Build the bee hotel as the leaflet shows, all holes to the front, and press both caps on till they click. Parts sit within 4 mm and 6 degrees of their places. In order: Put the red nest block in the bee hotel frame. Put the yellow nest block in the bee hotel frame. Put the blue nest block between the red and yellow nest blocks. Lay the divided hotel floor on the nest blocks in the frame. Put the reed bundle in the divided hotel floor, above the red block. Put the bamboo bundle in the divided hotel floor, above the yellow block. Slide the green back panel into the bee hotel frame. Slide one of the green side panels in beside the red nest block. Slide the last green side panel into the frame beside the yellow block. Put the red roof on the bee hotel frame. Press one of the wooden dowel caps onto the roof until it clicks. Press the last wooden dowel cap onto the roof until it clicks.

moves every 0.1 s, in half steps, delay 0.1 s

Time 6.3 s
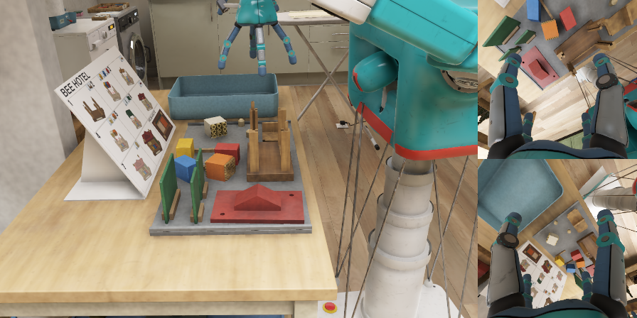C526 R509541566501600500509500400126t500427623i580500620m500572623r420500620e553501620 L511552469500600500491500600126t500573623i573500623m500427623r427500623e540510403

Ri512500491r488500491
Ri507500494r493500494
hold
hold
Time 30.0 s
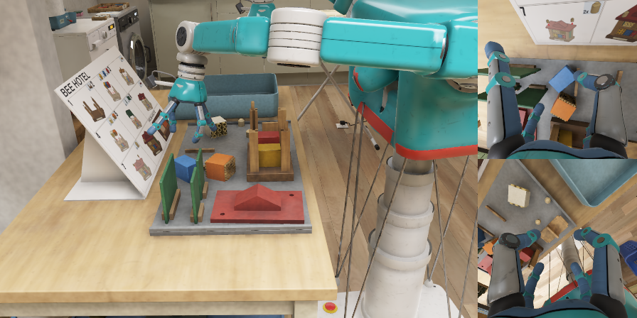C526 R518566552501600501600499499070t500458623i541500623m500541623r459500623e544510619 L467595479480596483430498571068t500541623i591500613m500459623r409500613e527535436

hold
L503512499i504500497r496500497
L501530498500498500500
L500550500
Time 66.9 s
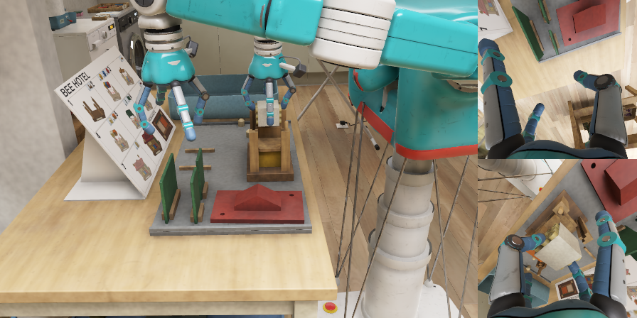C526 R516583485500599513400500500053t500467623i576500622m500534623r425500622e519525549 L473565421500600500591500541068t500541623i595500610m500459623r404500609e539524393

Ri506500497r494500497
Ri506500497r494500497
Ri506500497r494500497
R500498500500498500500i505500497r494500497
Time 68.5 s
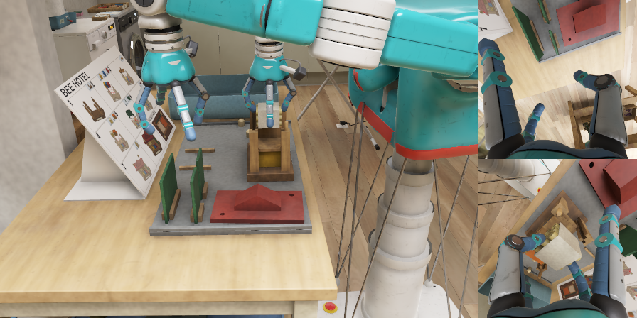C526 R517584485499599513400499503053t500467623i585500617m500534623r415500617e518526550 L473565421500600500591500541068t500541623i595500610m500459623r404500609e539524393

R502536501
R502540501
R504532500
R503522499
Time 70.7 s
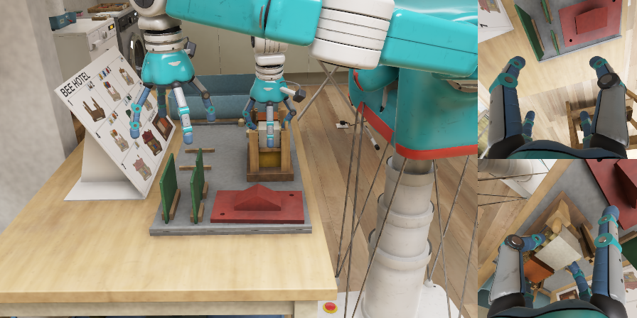C526 R517596485500599513400499503055t500467623i584500618m500535623r416500618e517532549 L473566422500600501588500547117t500565624i565500624m500435624r435500624e539525393

R502486501t500496500m500503500 L484538537500420500500t500494500i490500500m500510500r511500500
R502470501t500494500i503500498m500505500r497500498e504480502 L483542541499414502500t500495500i490500499m500511499r512500500
R495462511i507500495r493500495e502474510 L483540541499412502500t500495500i489500500m500512500r513500500
R484468528498500499500i508500494r492500494 L484540539500412500500t500494500i489500500m500512500r512500500
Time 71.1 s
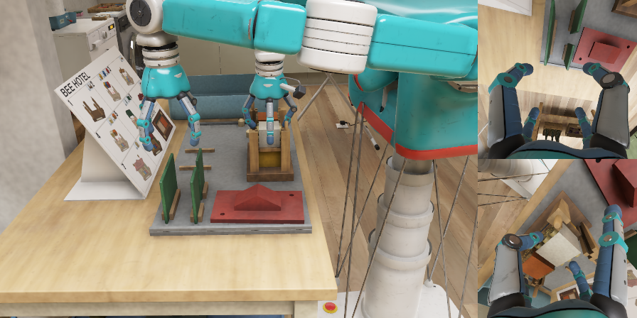C526 R517593485500599513400499503062t500462623i586500617m500538623r414500617e518530549 L469574429500600500552500586095t500556623i553500623m500447623r448500623e535528399

R465472552496500500500m500502500r495500496 L483540541500412500500t500492500i488500500m500512500r512500500
R446468581496500500500i504500496r496500496 L483542541500412500500t500491500i488500500m500512500r512500500
R437462599496500500500i504500497r497500497 L483540541499412502500t500491500i488500500m500512500r512500500
R434460605496500500500r497500497 L483538541501412503500t500491500i488500500m500512500r512500500
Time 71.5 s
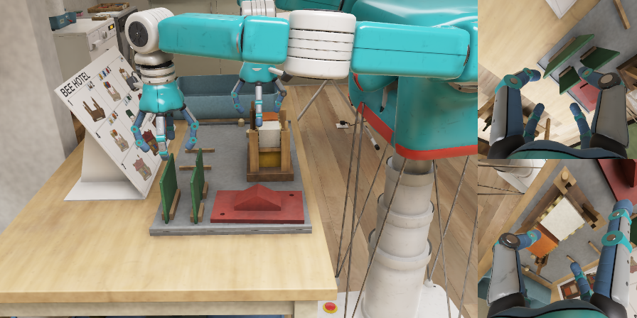C526 R509586495500599510400499503068t500459623i593500611m500541623r407500611e516526561 L465584437500600500489500599073t500547623i540500623m500461623r463500623e531532407

R434460605496500500500 L487534536501422503500t500488500i488500500m500512500r512500500
R432460604494500500500i503500497 L488528528500438500500t500488500i488500500m500511500r505500500
R432460604494500500500i503500497 L492518518500458500500t500488500i494500500m500505500r505500500
R434460605496500500500 L498506510500480500500t500488500i495500500m500504500r504500500
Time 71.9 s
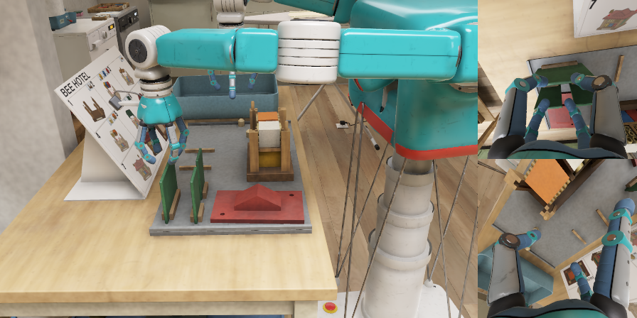C526 R495578518500600506400500503069t500459623i594500611m500541623r404500609e518525583 L462592445500600500438500578046t500534623i526500623m500474623r475500623e528537415

R435460603496500500500 Lt500498499i495500498m500505498r507500498
R433458602496500500500e523490553 Lt500494497i487500495m500514495r514500495
R441464594496500500500e519488538 Lt500498499i497500499m500502499r502500499
R453470576 Lt500492498i492500497m500507497r507500497
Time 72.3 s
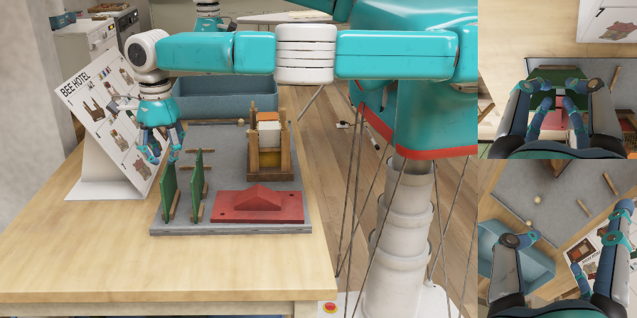C526 R481570540500600502400500503069t500459623i594500611m500541623r404500608e523523597 L461593446500600500431500572030t500525622i518500622m500482622r482500622e528538416

R471480549499500502500 Lt500488496i488500494m500512494r512500494
R487490521 Lt500501501i506500502m500494502r494500502
Lt500504503i510500504m500491504
R501496498500500500500
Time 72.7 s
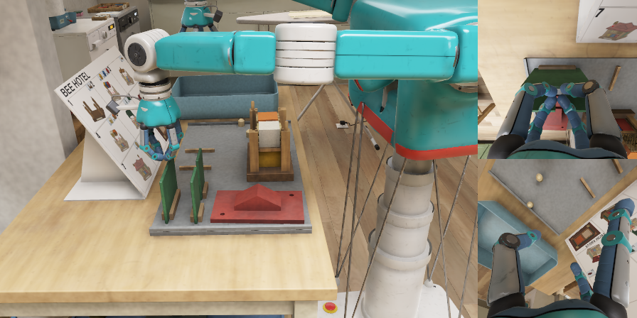C526 R473566551500600500400500503069t500459623i594500611m500541623r404500608e525522601 L461593446500600500431500572012t500516619i510500618m500490618r490500618e528538416

hold
Lr498500501
hold
L504504500
L507516499
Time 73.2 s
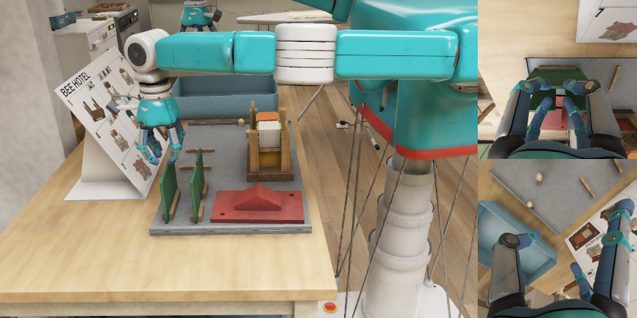C526 R473566551500600500400500503069t500459623i594500611m500541623r404500608e525522601 L461593446500600500431500572029t500522623i521500623m500479623r479500623e528538416

L505524498499500502500
L504524500
L504518502
hold
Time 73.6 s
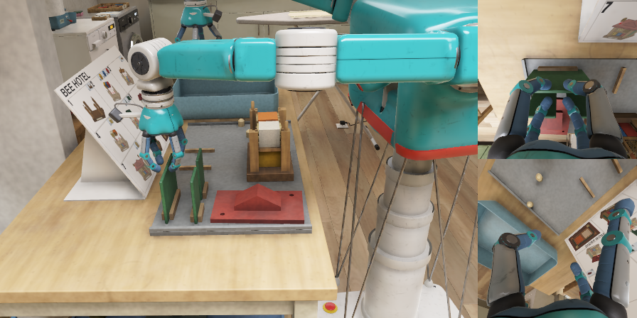C526 R473566551500600500400500503069t500459623i594500611m500541623r404500608e525522601 L462597446499600500431499572029t500522623i521500623m500479623r479500623e528540415

hold
hold
Lt500495500i495500500m500504500r505500500
hold
Lt500495500i495500500m500505500r505500500
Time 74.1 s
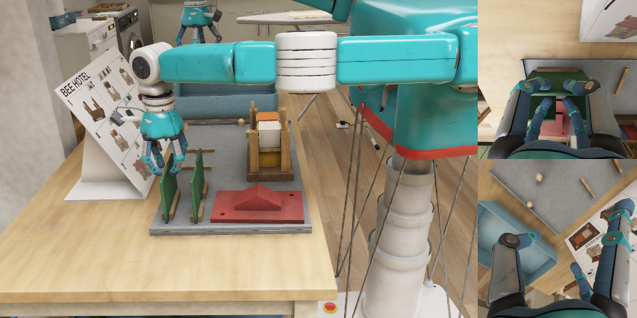C526 R473566551500600500400500503069t500459623i594500611m500541623r404500608e525522601 L462599446499600500431499572028t500521623i521500623m500480623r479500623e528540415

Lt500495500i495500500m500505500r505500500
Lt500495500i495500500m500505500r505500500
Lt500495500i495500500m500505500r505500500
Lt500495500i495500500m500505500r505500500
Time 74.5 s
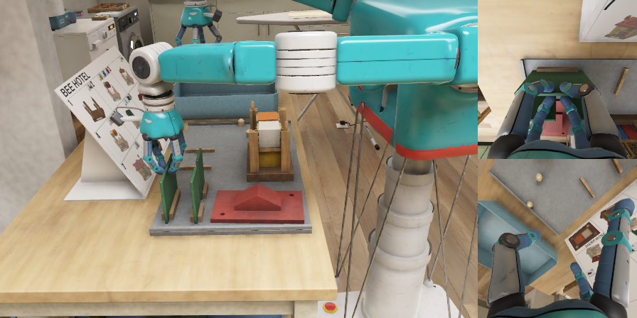C526 R473566551500600500400500503069t500459623i594500611m500541623r404500608e525522601 L462599446499600500431499572015t500514623i515500623m500485623r485500623e528540415

Li495500500m500505500r506500500
Lt500498499i498500499m500502499r503500499
Lt500489493i484500490m500516490r516500490
Lt500480486i472500479m500528479r528500478
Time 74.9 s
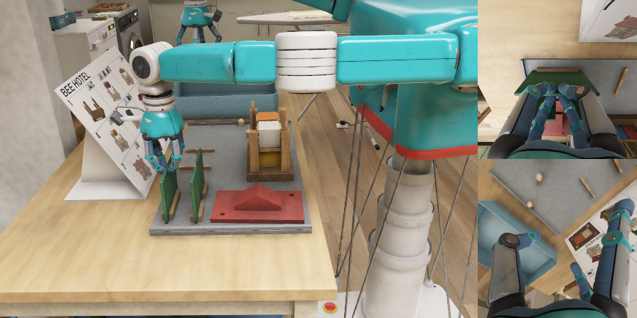C526 R473566551500600500400500503069t500459623i594500611m500541623r404500608e525522601 L462599446499600500431499572010t500511624i512500624m500488624r488500624e528540415

Lt500475481i467500471m500534471r534500470
L502492501i468500473m500532473r533500472
L502482501t500477483r532500472
L500462500
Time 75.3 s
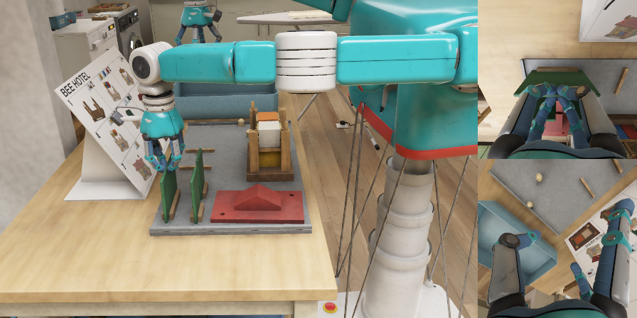C526 R473566551500600500400500503069t500459623i594500611m500541623r404500608e525522601 L462598446499600500431500572005t500509622i510500622m500490622r490500622e528540415

L501436498
L502418501
L505408504
L520414519
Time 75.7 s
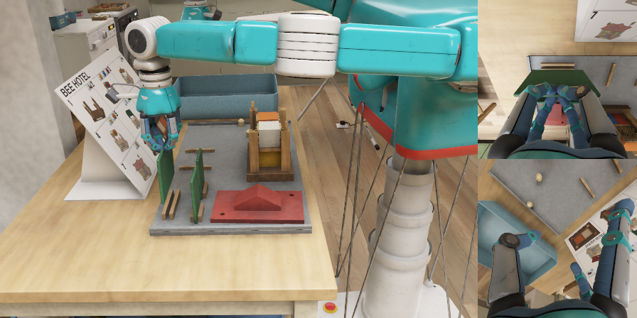C526 R473566551500600500400500503069t500459623i594500611m500541623r404500608e525522601 L462585446499600500431499572005t500509622i509500622m500490622r490500622e529534415

L543426542498500499500
L568444565
L585464581498500499500e513458490
L593478589498500499500e508466501
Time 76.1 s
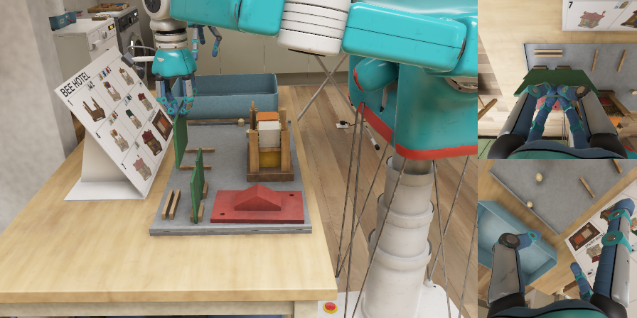C526 R473566551500600500400500503069t500459623i594500611m500541623r404500608e525522601 L472571456499600499431500573005t500509622i509500622m500490622r490500622e531525414

L594482592497498501500
L593482593497500501500
L592482591496500498500
L589482587
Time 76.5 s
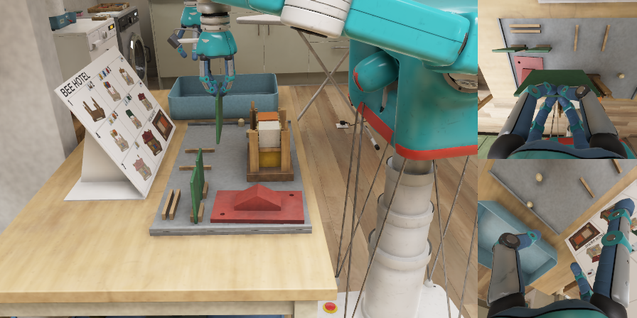C526 R473566551500600500400500503069t500459623i594500611m500541623r404500608e525522601 L492568476498600497431501572005t500509622i509500622m500490622r490500622e532518416

L581484580498500499500
L563488561498500499500
L535492534
L513494514
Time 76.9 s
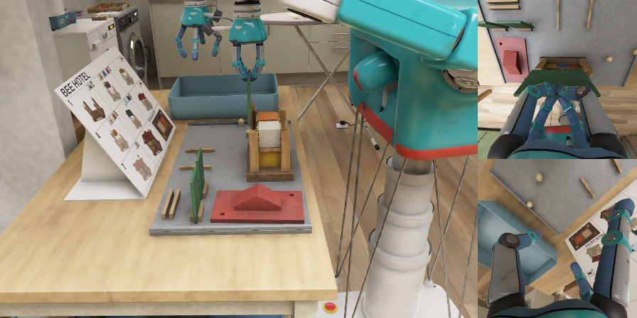C526 R473566551500600500400500503069t500459623i594500611m500541623r404500608e525522601 L507565491499600495431503572005t500509622i509500622m500490622r490500622e533514425

L505496504
hold
hold
hold
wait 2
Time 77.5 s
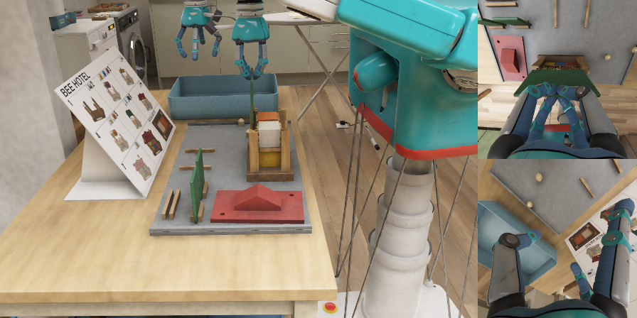C526 R473566551500600500400500503069t500459623i594500611m500541623r404500608e525522601 L508565492499600495431503572005t500509622i509500622m500490622r490500622e533514427

hold
L504500502
L503502503499500497500
L502504505498500495500
L502504505
L502506505
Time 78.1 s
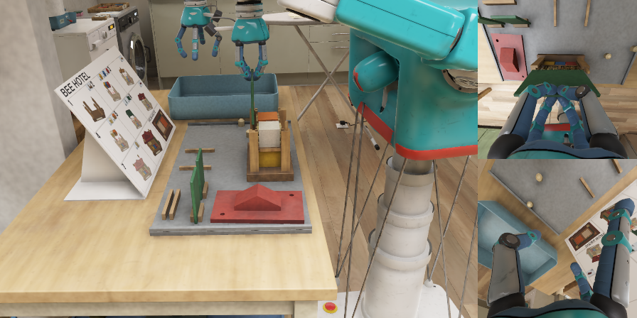C526 R473566551500600500400500503069t500459623i594500611m500541623r404500608e525522601 L508566493501600494431505572005t500509622i509500622m500490622r490500622e532514428

L502508505500502500500
L502510505
L502510505500500500500
L503510503
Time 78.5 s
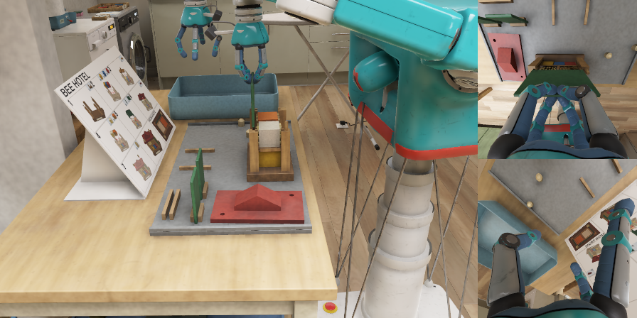C526 R473566551500600500400500503069t500459623i594500611m500541623r404500608e525522601 L508568494502600494432506573005t500509622i509500622m500490622r490500622e532516429

L504510502
L503506499
hold
Lt500478484
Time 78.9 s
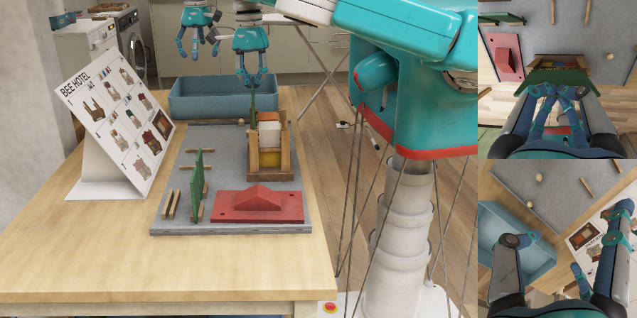C526 R473566551500600500400500503069t500459623i594500611m500541623r404500608e525522601 L508571494502600494431506573005t500509622i509500622m500490622r490500622e531517429

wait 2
L503502499503500499500
L502508494506500500500
L503514493508500501500
L503518493506500500500
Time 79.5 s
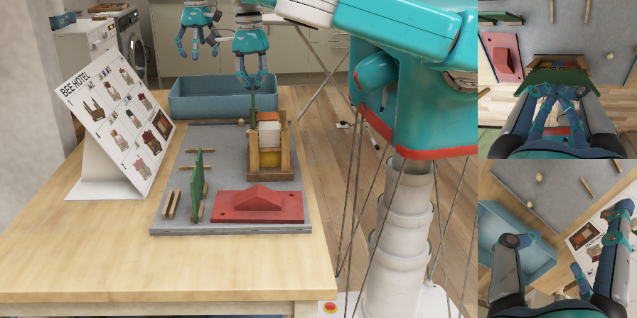C526 R473566551500600500400500503069t500459623i594500611m500541623r404500608e525522601 L508572493502600496431505573005t500509622i509500622m500490622r490500622e531518427

L502532496504500500500
L501544498
L503550499
L503550499
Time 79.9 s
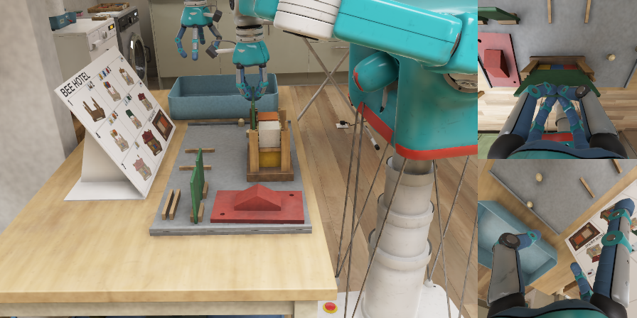C526 R473566551500600500400500503069t500459623i594500611m500541623r404500608e525522601 L508579492502600499431502573005t500509622i509500622m500490622r490500622e530522424

L504544500
L504534502
L504522502
L504514502
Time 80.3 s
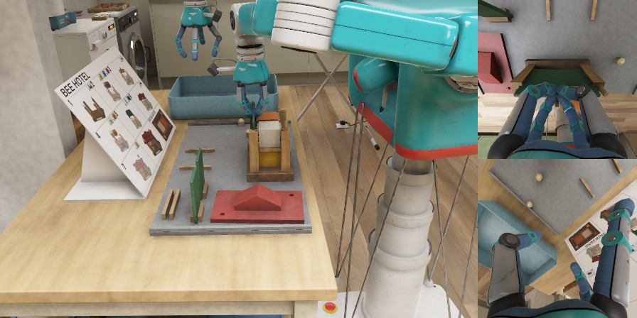C526 R473566551500600500400500503069t500459623i594500611m500541623r404500608e525522601 L508589492502600499431502573005t500509622i510500622m500490622r490500622e529527424

hold
hold
hold
L503496499t500488493i482500488m500518488r519500488
Lt500499500i499500500m500501500r501500500
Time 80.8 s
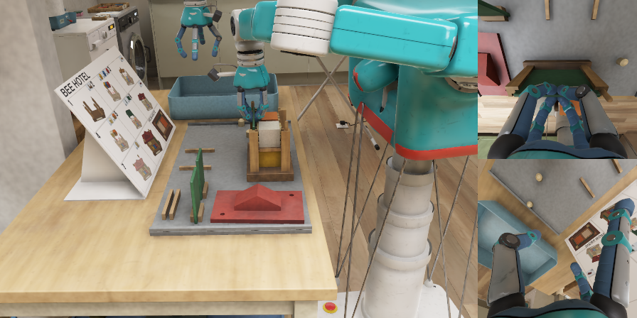C526 R473566551500600500400500503069t500459623i594500611m500541623r404500608e525522601 L508591493502600499431502573005t500509622i510500622m500490622r490500622e528528424

L503494499t500501500i501500500m500499500r499500500
L503490499t500502500i503500500m500497500r497500500
L502474501t500503499i503500499m500497499r497500499
L499458497t500508499i508500499m500492499r492500499
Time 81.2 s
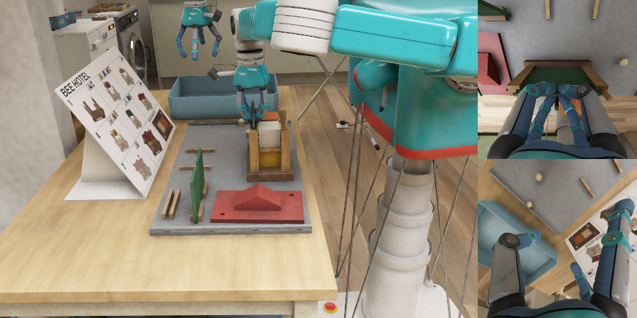C526 R473566551500600500400500503069t500459623i594500611m500541623r404500608e525522601 L508590492502600499431502573011t500512623i512500623m500487623r487500623e528528424

L486458481t500510500i510500500m500490500r490500500
L467470460t500507501i508500501m500493501r493500501
L442484437i504500501
L423492415501500503500
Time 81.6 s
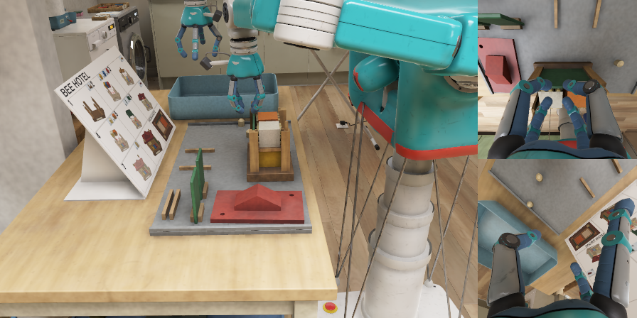C526 R473566551500600500400500503069t500459623i594500611m500541623r404500608e525522601 L503583487502600499432502573029t500521623i521500623m500479623r479500623e530524421

L416496406e509504454
L416502406
L425526416499500502500
L438548431
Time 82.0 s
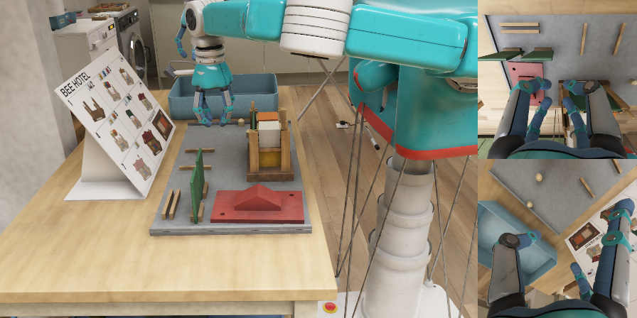C526 R473566551500600500400500503069t500459623i594500611m500541623r404500608e525522601 L485583467501600500431501573030t500522623i521500623m500479623r479500623e531526412

L463546458501500503500
L485530483
L499512497
L502502501
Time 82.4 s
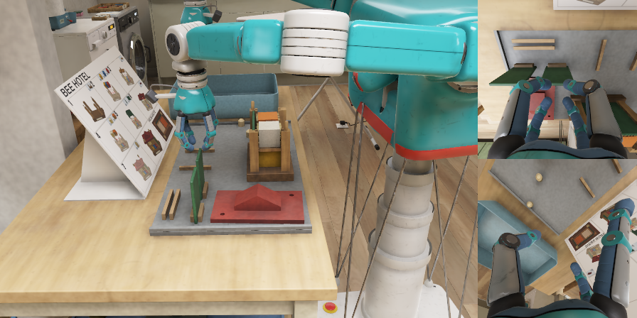C526 R473566551500600500400500503069t500459623i594500611m500541623r404500608e525522601 L477592459500600501431500573030t500522623i521500623m500479623r479500623e530532409

hold
hold
hold
L502510501497500501500
L499524502
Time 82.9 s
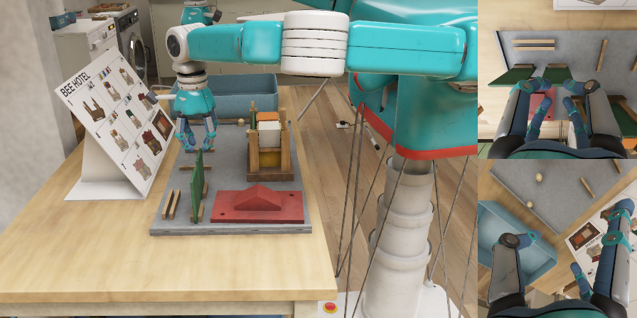C526 R473566551500600500400500503069t500459623i594500611m500541623r404500608e525522601 L477593459500600500431500573030t500522623i521500623m500479623r479500623e530533409

L499528502
L500522500
L503512499
hold
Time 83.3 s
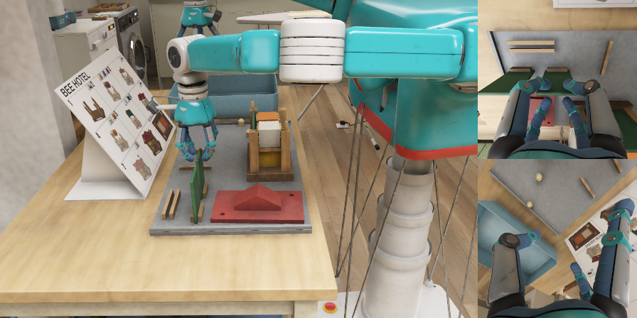C526 R473566551500600500400500503069t500459623i594500611m500541623r404500608e525522601 L477599459500600499431500573030t500522623i521500623m500479623r479500623e530535410

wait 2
Lt500495500i496500500m500505500r505500500
hold
Lt500495500i495500500m500505500r506500500
Lt500495500i495500500m500505500r506500500
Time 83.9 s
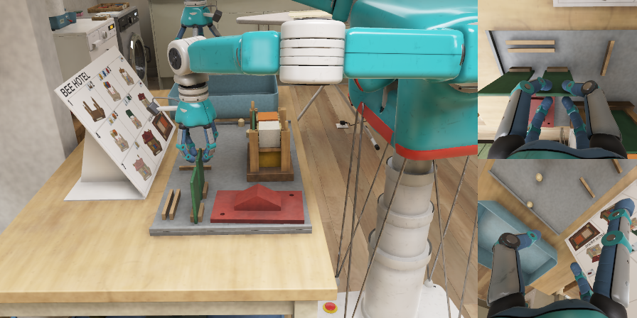C526 R473566551500600500400500503069t500459623i594500611m500541623r404500608e525522601 L477599459499600499431500573023t500518623i519500623m500481623r481500623e530536410

Lt500495500i495500500m500505500r506500500
Lt500495500i495500500m500505500r506500500
Lt500495500i495500500m500505500r506500500
Lt500499500i495500500m500505500r501500499
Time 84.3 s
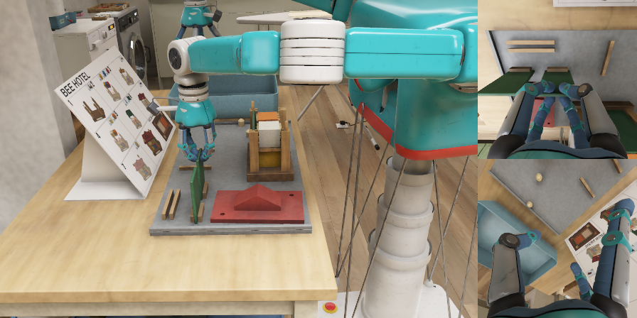C526 R473566551500600500400500503069t500459623i594500611m500541623r404500608e525522601 L477599459499600499431500573013t500513624i514500623m500487623r487500624e530536410

Lt500498499i498500499m500502499r503500498
Lt500488493i486500491m500515491r517500490
Lt500479486i474500481m500527480r530500479
Lt500474481i467500472m500534471r536500470
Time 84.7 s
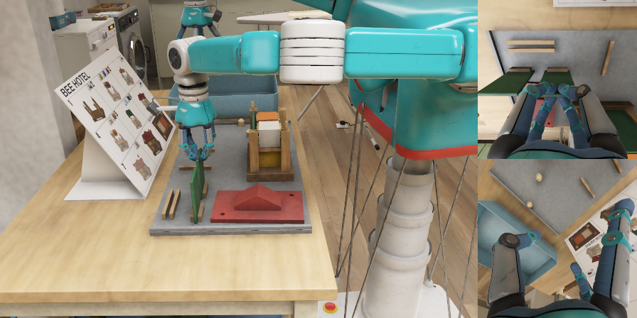C526 R473566551500600500400500503069t500459623i594500611m500541623r404500608e525522601 L477599459500600499431500573007t500510623i510500622m500490623r490500623e530536410

L502492501i468500474r534500471
L502484501t500476482m500532473
L500462500
L500436500
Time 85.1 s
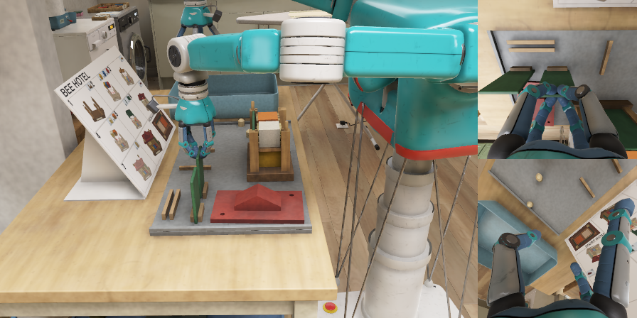C526 R473566551500600500400500503069t500459623i594500611m500541623r404500608e525522601 L477597459500600499431500573005t500509622i510500622m500491622r491500623e530535410

L500418500
L502412501
L500410500
L500408500
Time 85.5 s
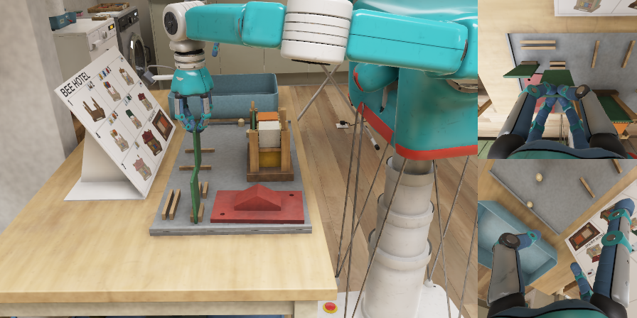C526 R473566551500600500400500503069t500459623i594500611m500541623r404500608e525522601 L477580459499600500431500573005t500509622i510500622m500491622r491500623e531528410

L502410501
L502412501
L509430510500508500500
L523454527500524500500
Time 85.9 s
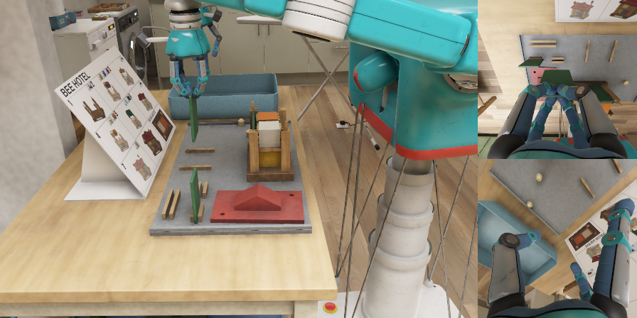C526 R473566551500600500400500503069t500459623i594500611m500541623r404500608e525522601 L477562459499600500432500573005t500509622i510500622m500491622r491500623e533519413

L542476550500546500500
L562490574503568499500
L575496590503580497500
L578498594503584497500
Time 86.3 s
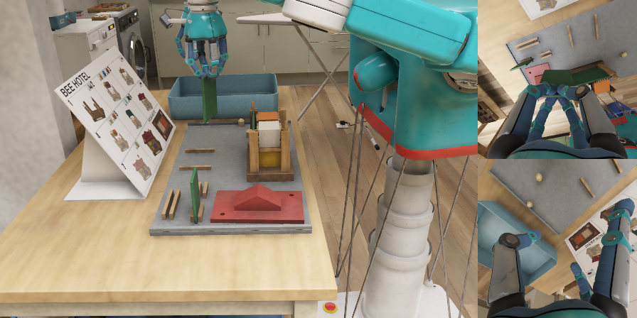C526 R473566551500600500400500503069t500459623i594500611m500541623r404500608e525522601 L487558472500600501465499594005t500509622i510500622m500491622r491500623e533516416

L578496594502584496500
L578496594502586496500
L577496595502586494500
L576496593502584494500
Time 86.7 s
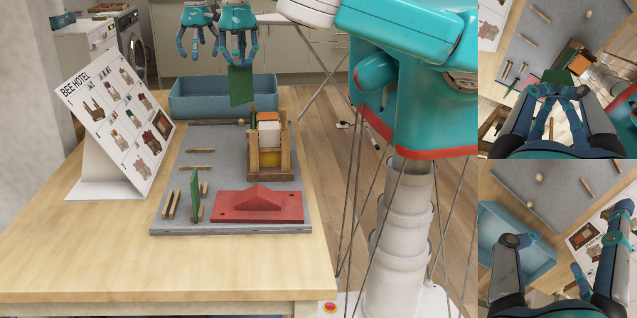C526 R473566551500600500400500503069t500459623i594500611m500541623r404500608e525522601 L504558492503600501528498596005t500509622i510500622m500491622r491500623e532516425

L567500583502574496500
L553506564500558496500e503500554
L534516538499536497500
L515530517501516498500
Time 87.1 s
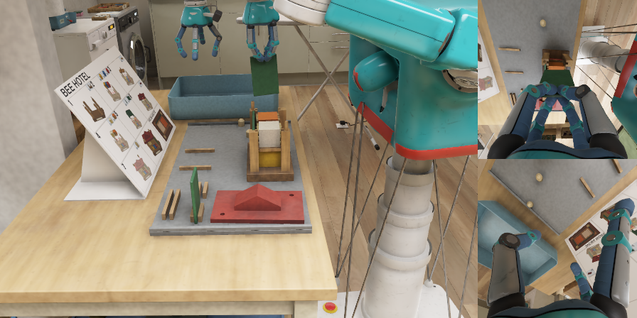C526 R473566551500600500400500503069t500459623i594500611m500541623r404500608e525522601 L516559508507600498570497571005t500509622i510500622m500491622r491500623e532517438

L505534504
L501522498
L503508499
hold
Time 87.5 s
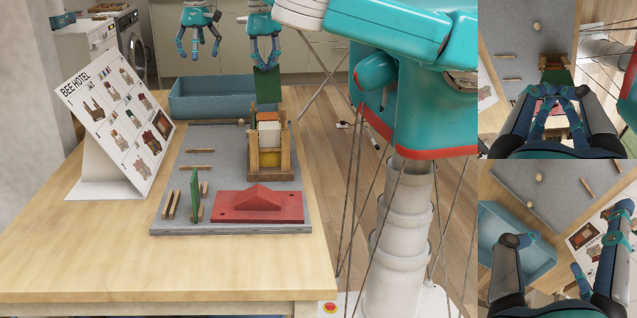C526 R473566551500600500400500503069t500459623i594500611m500541623r404500608e525522601 L517565509507600499572496569005t500509622i510500622m500491622r491500623e531520440

hold
L500498500
hold
hold
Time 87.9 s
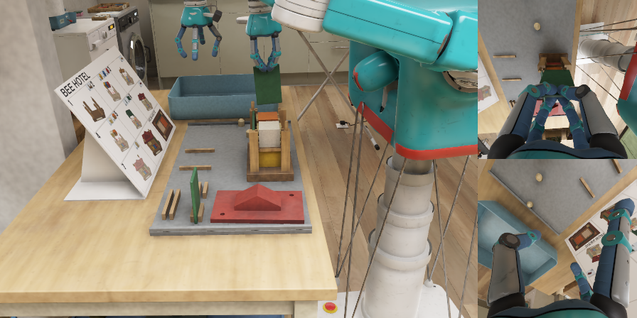C526 R473566551500600500400500503069t500459623i594500611m500541623r404500608e525522601 L517565509507600499572496569005t500509622i510500622m500491622r491500623e531520440

Lt500477483m499532472
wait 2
L502500501
L502504501499500502500
L500506500
L500506500498500499500
L499508502
